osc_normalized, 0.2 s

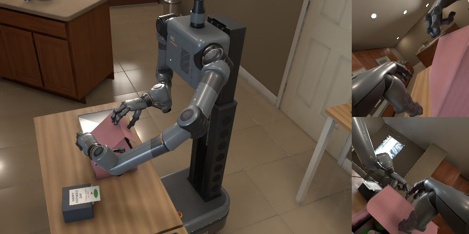R 435 52 200, 64 6 -77, 77 7 64, 70, tips 17 3 124, 27 90 125, 6 90 124, -13 40 67. L 610 80 148, 9 -53 -84, -13 83 -54, 73, tips 17 -2 124, 28 -92 125, 6 -92 124, -13 -40 66. Base. Camera 850 1164 1129, -42 -68 -60, -87 49 5

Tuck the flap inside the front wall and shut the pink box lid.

[0.012, 0.002, -0.016, 0.000, 0.000, 0.000, -0.46, 0.000, 0.000, 0.000, 0.000, 0.000, 0.000, 0.000, 0.000, 0.000, 0.000, 0.000, 0.000, -0.001, -0.096, -0.101, 0.000, 0.000, 0.000, -0.53, 0.000, 0.000, 0.000, 0.000, 0.000, 0.000, 0.000, 0.000, 0.000, 0.000, 0.000, 0.000, 0.000, 0.000, 0.000]
